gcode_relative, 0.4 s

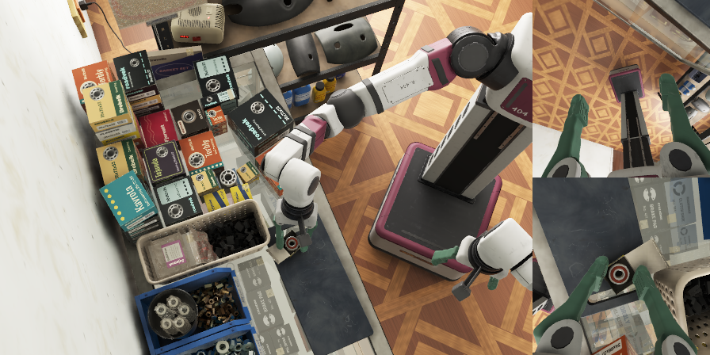R 578 -397 47, 37 12 -92, 31 -95 0, 37. L 524 -56 200, 0 0 -100, 0 -100 0, 100. Camera 906 -316 1336, -32 -15 -94, -42 91 0

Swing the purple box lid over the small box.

T1 G91 G1 X0.2 Y-0.2 Z19.5 A-0.9 B0.5 C3.7 S37.4
